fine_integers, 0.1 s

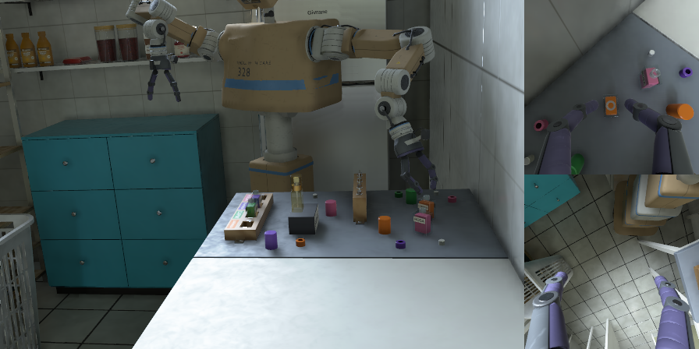R 308 -268 307, 0 0 -100, 0 100 0, 126, tips 0 -74 146, 0 74 147. L 276 696 94, 13 48 -87, 97 -26 0, 39, tips 0 28 146, 0 -27 147. Base. Camera 1704 1317 581, -74 -61 -27, -62 78 -7
30813,-26765,30744,-36,-31389,-26,12610,0,-7442,14610,0,7367,14673,27646,69563,9363,-21915,-16803,-5881,3850,0,2765,14564,0,-2746,14686,0,0,0

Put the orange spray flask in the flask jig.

30820,-26770,30739,-36,-31379,-50,12610,0,-7436,14613,0,7360,14675,27480,69584,8766,-21794,-16936,-5829,3821,0,2809,14558,0,-2740,14691,3,4,0
